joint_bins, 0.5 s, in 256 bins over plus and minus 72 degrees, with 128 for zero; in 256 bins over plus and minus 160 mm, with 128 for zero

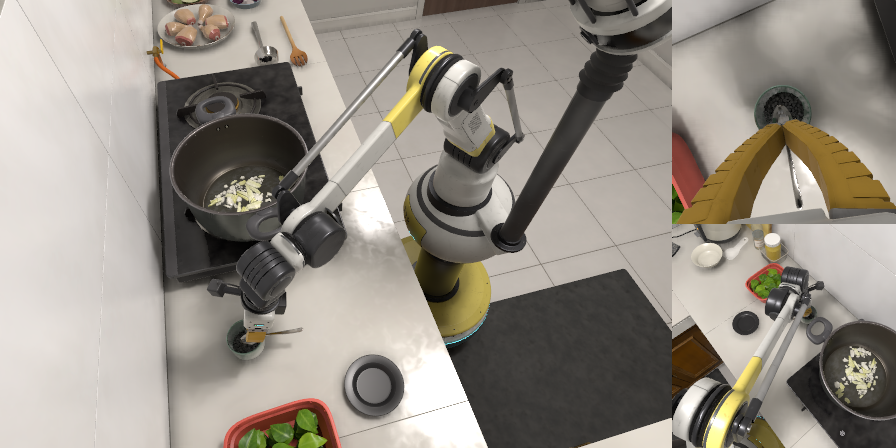R joints -30 38 113 -8 80 -139, 651 308 911, 22 -4 -97, -18 -98 0, 0. Torso joints 9. Camera 574 680 1782, -15 -56 -82, -97 26 0

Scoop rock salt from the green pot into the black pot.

118 116 145 105 111 143 51 128
